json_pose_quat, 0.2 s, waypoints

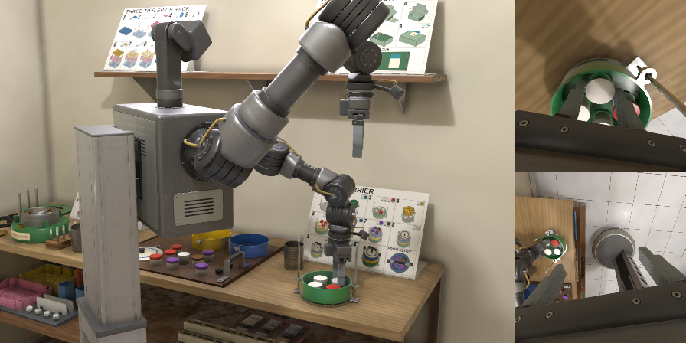R 413 -263 515, 0 0 -100, -64 -77 0, 110. L 598 40 54, 0 0 -100, -37 -93 0, 43. Camera -431 -1314 715, 47 86 -19, 88 -48 0
{"right": {"position": [0.413, -0.263, 0.515], "rotation": [0.002, -0.940, 0.342, 0.001], "gripper": 0.110}, "left": {"position": [0.598, 0.040, 0.054], "rotation": [0.002, -0.982, 0.188, 0.002], "gripper": 0.043}}

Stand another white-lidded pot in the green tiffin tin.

{"right": {"position": [0.414, -0.263, 0.515]}, "left": {"rotation": [0.001, -0.982, 0.187, 0.001], "gripper": 0.056}}
